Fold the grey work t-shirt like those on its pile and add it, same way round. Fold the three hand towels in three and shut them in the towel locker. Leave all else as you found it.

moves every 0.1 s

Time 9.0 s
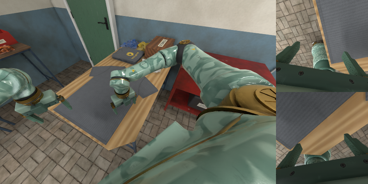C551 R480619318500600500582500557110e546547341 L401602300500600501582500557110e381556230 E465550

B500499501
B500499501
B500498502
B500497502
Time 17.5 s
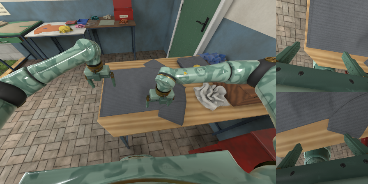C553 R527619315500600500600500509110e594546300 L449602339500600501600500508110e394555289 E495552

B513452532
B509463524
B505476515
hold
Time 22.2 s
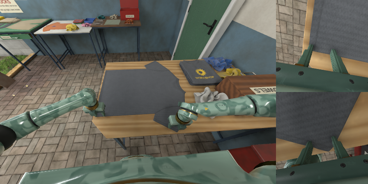C553 R555650294500600500600500506050e617559282 L434649315500600500600500506045e385579264 E495552

hold
R500501500500500500493 L500502499500500500494
L501502499
R500501500500500500490 L502502500500500500491
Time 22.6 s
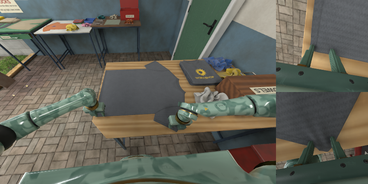C553 R555650294500600500600500506043e617559282 L434649315500600500600500506039e385579264 E495552

R500501500 L503501500
R500501500500500499490 L503502500500500500494
L503502499
R500501500500500500493 L503501499499500500493
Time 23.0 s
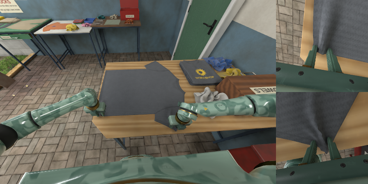C553 R555650294500600500600500506029e616559282 L435649315500600501600500506026e385579264 E495552

L504502499
R501501500500500500493 L504502500500500499494
L504502500
R501501500500500499494 L503502499500500500495
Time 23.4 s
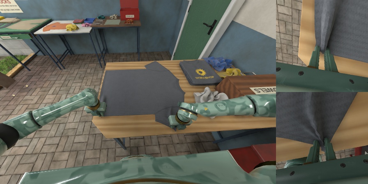C553 R555650295500600500600500506015e617559282 L437649315500600501600500506013e386580265 E495552

L503502499
R501501499500501500495 L503502499
R500501499 L504502499
L504502499
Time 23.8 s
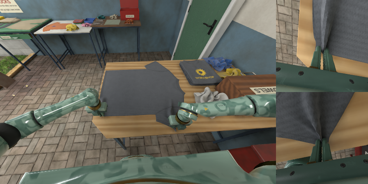C553 R555650294500600500600500505004e617559282 L438649315500600501600500506008e387580265 E495552

hold
hold
hold
R500482506 L501493502
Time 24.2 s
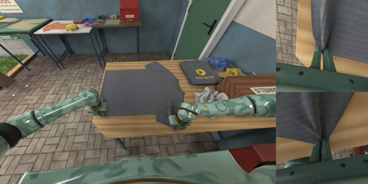C553 R555649294500600500600500505004e617559282 L438649315500600501600500506007e387580265 E495552

R500464512 L500485506
R500459517 L499482509500501500495
R499463519499499499500 L499484509
R499466522 L499485510
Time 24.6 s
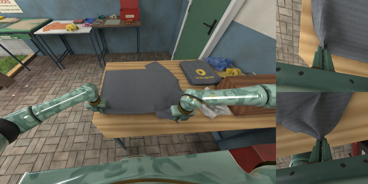C553 R555633302500600500600500505004e618551282 L438642319500600501600500505003e386577268 E495552

R499468524 L499485512
R498470526 L499486513
R498471526 L499487512
R498473527502500500500 L499488513
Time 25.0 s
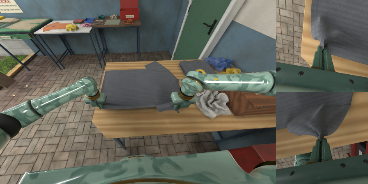C553 R554620314500600500600500505004e617544285 L438636324500600500600500505003e387574271 E495552

R498474530503500501500 L499489514
R498476532505500501500 L499489515
R498477533506500500500 L499490515
R498478535507500500500 L499490516
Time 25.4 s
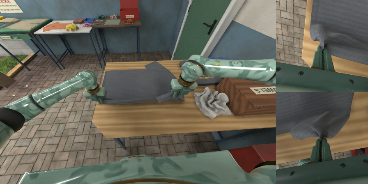C553 R553610328500600507600500505004e615539288 L437632331500600500600500505003e389572275 E495552

R498480536507500500500 L498491517
R498482540507500500500 L498492519
R497486542507500501500 L498494520
R497496544508500501500 L498498521
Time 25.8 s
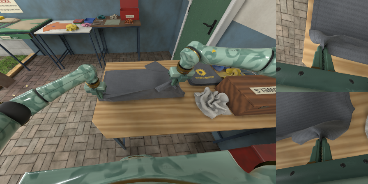C553 R553603345499599517600500505004e611536292 L437629339500600500600500505003e393570279 E495552

R497507543508500500500 L499503520
R497514542507500500500 L499506519
R497517540507500501500 L498507519
R498520537508500501500 L498508517
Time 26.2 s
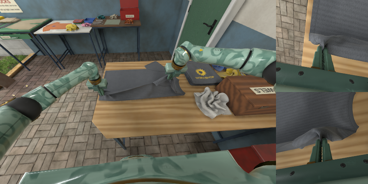C553 R552610363499597526600500505004e603540298 L436632348500600500600500505003e400571284 E495552

R498522534508500501500 L499509515
R498524532508500501500 L499510515
R498525530508500500500 L499510515
R498526529508500500500 L499511513
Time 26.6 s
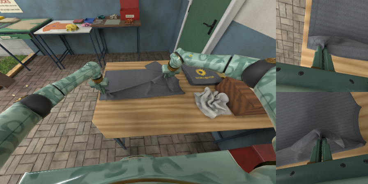C553 R551620377498593536600500505004e596547302 L435636354499600500600501505003e407571287 E495552

R498525526507500501500 L499510511500499500500
R499516515 L499506507
R500506504502500500500 L500501502501500500500
hold
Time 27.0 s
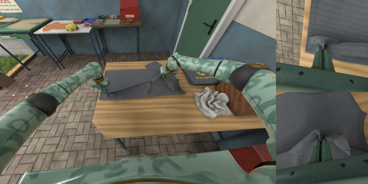C553 R551625382498591540600500505004e591552304 L435639357500600500600500505003e411571289 E495552

hold
L500500500
hold
R500500500
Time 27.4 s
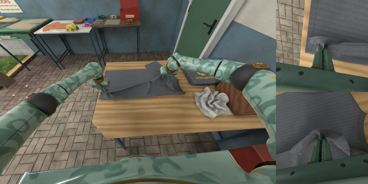C553 R551626382498591540600500505004e591552304 L435639357500600500600500505003e411572289 E495552

hold
hold
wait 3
R501488489497500500500 L500494494
R501478478493500499500 L501488489
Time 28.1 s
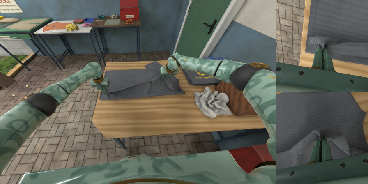C553 R551624381498592539600500505004e592551303 L435638356500600500600500505003e409572288 E495552

R502473474490499499500 L501486487
R502474474490499500500 L500487487
R501474474490500500500 L501487487
R502474473490500499500 L501487487
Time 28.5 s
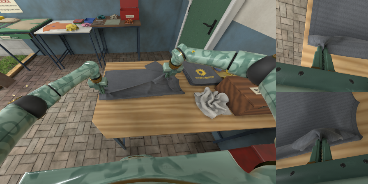C553 R551613370498596527600500505004e597543302 L436632351500600501600500505003e403571285 E495552

R502473472490500499500 L501487487
R502472472489500499500 L501487487
R502471473489500499500 L502487488
R501472473490500499500 L501488488
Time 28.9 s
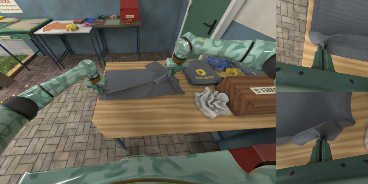C553 R552602359500599512600500505004e601535300 L436627345500600501600500505003e397569283 E495552

R501477472490500499500 L501490487
R502484472490500500500 L501493485
R502497473494500500500 L501501483
R502509472 L501509480
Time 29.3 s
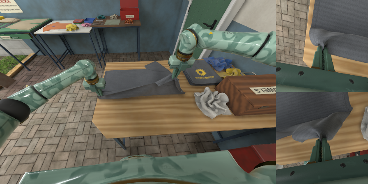C553 R552595348500600501600500505004e604531298 L437624339500600501600500505003e393568280 E495552

R502520471 L501515478
R502525473 L501518478
R501523479 L501517481
R501517487 L501513488
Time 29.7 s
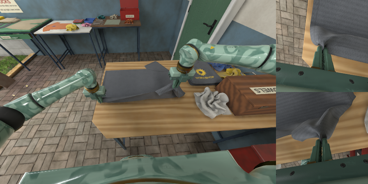C553 R553605337500600500600500505004e609535294 L437631330500600500600500505003e389572275 E495552

R500510499 L500507501
R499504512 L499502512
R499501522 L498499519
R498501527 L498500521
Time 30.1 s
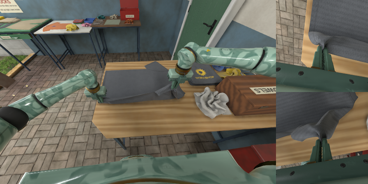C553 R553608341500600500600500505004e607537296 L437633334500600500600500505003e392573277 E495552

R498502526502500500500 L498500518500500500500
R498504524504500500500 L499500513499500500500
R499507523505500500500 L499501510
R499510523505500500500 L499502510499500500500
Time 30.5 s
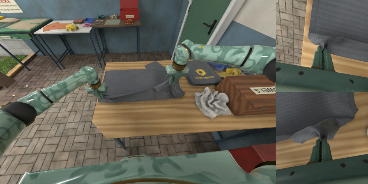C553 R552610352500600504600500505004e602538300 L436634341500600498600500505003e396572280 E495552

R498513522504500501500 L499503510498500500500
R498515522504500501500 L499504509
R499518522505500500500 L499505508499500500500
R498521523505500500500 L499506507499500500500
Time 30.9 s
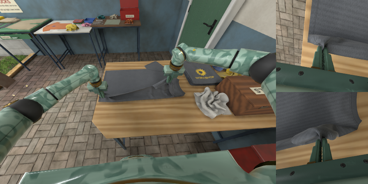C553 R552617361500600509600500505004e596543302 L436636345501600496600500505003e401572283 E495552

R498523522505500501500 L499507506498500500500
R498526522505500501500 L499508505
R498529522505500500500 L500508504499500500500
R498531522505500500500 L500508503499500500500
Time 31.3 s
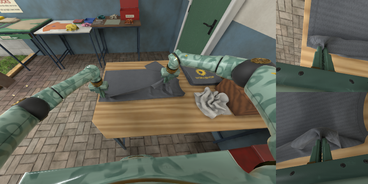C553 R551628371499599515600500505004e589550305 L436639347501600493600500505003e405573285 E495552

R498532521505500501500 L500509502498500500500
R498532520505500501500 L499509501
R499520512 L500506500
R500507504
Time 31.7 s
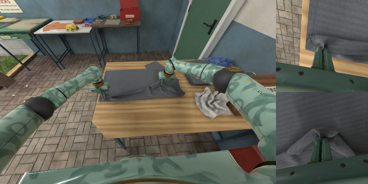C553 R551640378499598520600500505004e579559306 L436643348501600491600500505003e408574286 E495552

hold
hold
hold
hold
hold
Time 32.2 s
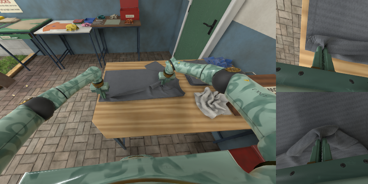C553 R551640379499598521600500505004e579559306 L436643348501600492600500505003e408574286 E495552

hold
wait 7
R500499500500500500511 L500499500500500500512
hold
hold
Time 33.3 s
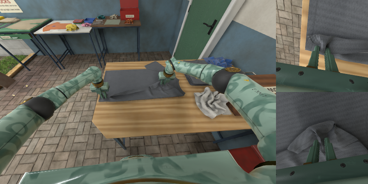C553 R551640379499598521600500505015e579559307 L436643348501600492600500505015e408574286 E495552

hold
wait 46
R500500499500500500515 L500500499500500500515
hold
hold
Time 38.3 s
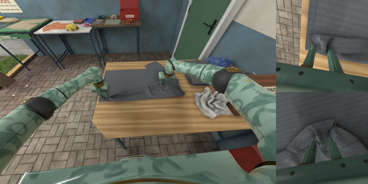C553 R551641379499598521600500505030e579559307 L436643348501600491600500505030e408574286 E495552

hold
R500499500500500500510 L500499500500500500510
R500496502502500500500 L499496502502500500500
R499492506505500500510 L500492505504500500510
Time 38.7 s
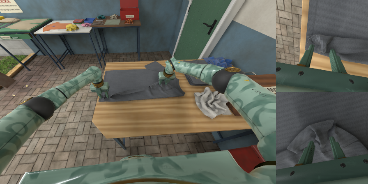C553 R551640379499598521600500505040e579559306 L436642348501600492600500505040e408574286 E495552

R500488508507500500500 L499488507505500501500
R500485508507500500500 L500486507506500501500
R500485504 L499485505
R501485499499500500500 L499485501502500500500
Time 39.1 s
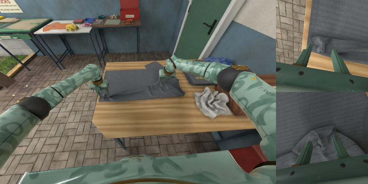C553 R551634382499596530600500505050e583556306 L435637351500600500600500505050e405572286 E495552

R501486494496500500500 L499485499
R502486490495500500500 L499485499
R504485487494500500500 L498485498
R506485484494500500500 L498485497
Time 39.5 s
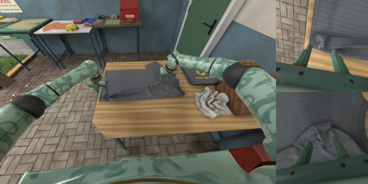C553 R552628379499597523600500505050e586551306 L435631351500600500600500505050e402570286 E495552

R506484481494499499500 L497484496
R507484477494500499500 L496483495
R507484474495500500500 L496484493
R508484472495500500500 L495484493
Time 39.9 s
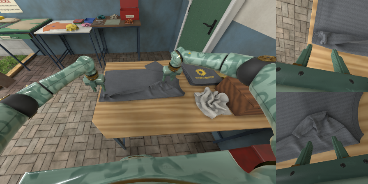C553 R554622369499599516600500505050e594546304 L433624349500600501600500505050e398567285 E495552

R510483468494500500500 L495483492
R511482465494500499500e524490486 L494483491
R511483462494500499500 L494483489
R512482458494500500500 L494482488
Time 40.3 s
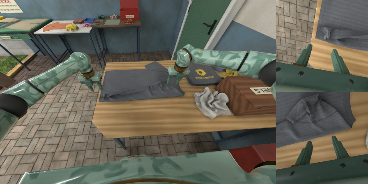C553 R558615355500600508600500505050e604541298 L431617345500600501600500505050e393564282 E495552

R513482455494500500500 L493482486
R513481452494500499500 L493482485
R509487464495500499500 L495487489
R504495484
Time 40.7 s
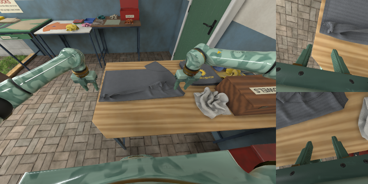C553 R563608338500600502600500505050e614537289 L428610340500600501600500505050e387560280 E495552

hold
hold
hold
R500501499e500503501 L500502499e499502501
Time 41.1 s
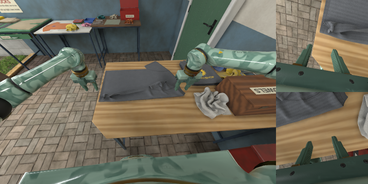C553 R563608337500600500600500505050e615537289 L428610340500600500600500505050e387560279 E495552

R500508500e501510501 L500509499e497504502
R500517500e502518502 L500517500e495509503
R500523500e502524503 L500522500e495514504
R500527500e502527503 L500527500e496518504
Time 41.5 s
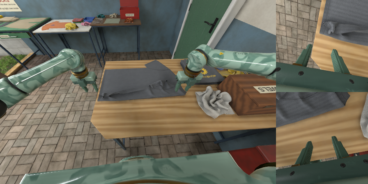C553 R563608335500600500600500505050e615538287 L428611338500600500600500505050e386558278 E495552

R500524500e502525503 L500525500499500500500e496518504
R500523500e502524503 L500523500e495518504
R500522500e503524503 L500522499e495518503
R500521499499500500500e503524503 L500520499e495518503
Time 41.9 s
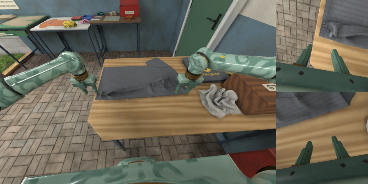C553 R564610332500600500600500505050e617539285 L428612334500600499600500505050e384556277 E495552

R500520499e503523503 L500520499e495518503
R501519500e503522503 L500519500e495517503
R500519500e503522502 L500519500e495516504
R500518499e504522502 L500517500e494515504
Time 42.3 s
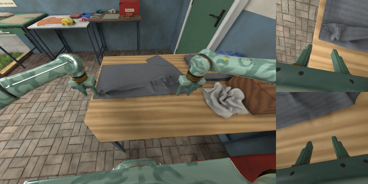C553 R564609328500600499600500505050e618540283 L429612330500600499600500505050e382555274 E495552

R500515499501500500500e505523501 L500514499501500500500e493514504
R500507499e504516500 L500507499e494508502
Le497501501
L500498499
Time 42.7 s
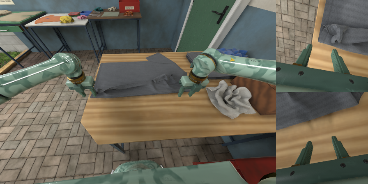C553 R564606324500600500600500505050e620540280 L429609327500600500600500505050e381551272 E495552

hold
hold
R500500500
R493500506 L505500498
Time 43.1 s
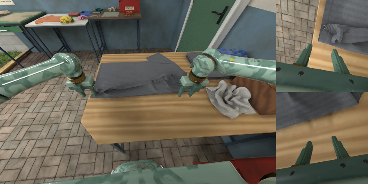C553 R564607325500600500600500505050e620540280 L429609327500600500600500505050e381551273 E495552

R481500518 L514500495
R473501527 L519501494500500500497
R473501529 L520501495
R476502526 L517501496
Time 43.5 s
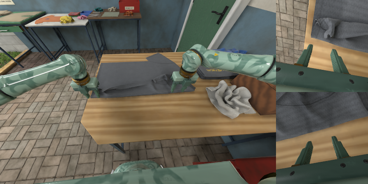C553 R555607334501600500600499505050e610540290 L436609325500600500600500505047e383551275 E495552

R479503524 L515501497
R483504522 L511502498500500499500
R487504520500500501500 L507503498
R491507519 L504504499500500499497
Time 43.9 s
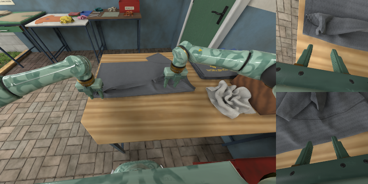C553 R548609344500600499600500505050e601542297 L441610324500600500600500505047e385552277 E495552

R495512517 L502506502500500500500
R497516515 L500508504
R498516514 L499510506
R497512514503500500500 L499508508
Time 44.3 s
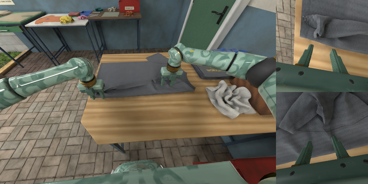C553 R546615351500600499600500505050e595545300 L441614326500600500600500505044e386554278 E495552

R497505515506500500500 L499506510
R497500516508500501500 L499503513
R497499516508500501500 L498503517
R496500516508500500500 L498502519
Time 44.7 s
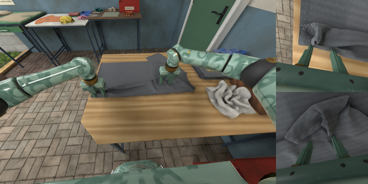C553 R545616358499600509600500505050e593546301 L440616332500600500600500505044e390556280 E495552

R495500517508500500500 L497501519
R495499519508500501500 L497500519
R495499521506500501500 L497500520
R494499523505500500500 L497500522
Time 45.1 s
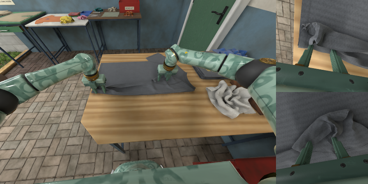C553 R543616367499598519600500505050e590547303 L439616341500600500600500505044e394556284 E495552

R492499525505500500500 L496500524
R492499527505500500500 L495499525
R493499527505500501500 L495499524
R493499526506500501500 L495499523
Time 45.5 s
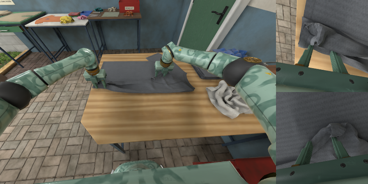C553 R540616378498597525600500505050e581548306 L437616351500600499600500505044e402556288 E495552

R493499523506500500500 L495500520
R494499519505500500500 L496500516
R496499513505500500500 L497500511
R498494507504500500500 L497495506
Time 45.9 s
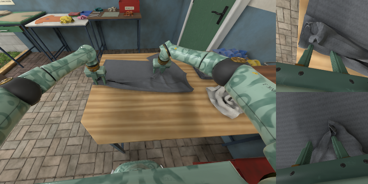C553 R538616386498595532600500505050e574550307 L436616358500600500600500505044e408555291 E495552

R499486502 L498487502
R500476499 L498477499
R501468496 L499469496
R501471495 L500473495
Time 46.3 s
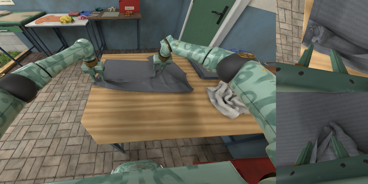C553 R537607386498594534600500505050e577545307 L435608358500600500600500505044e406551291 E495552

R500485497 L500486497
R500497499500500500500
R500500500
hold
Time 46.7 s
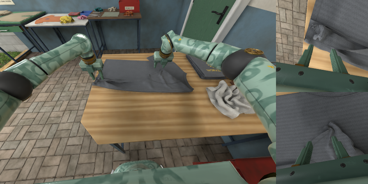C553 R537603386498594534600500505050e578543307 L435605358500600500600500505044e405550291 E495552

hold
L500499499
R500499499 L500499499
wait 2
L500499499
hold
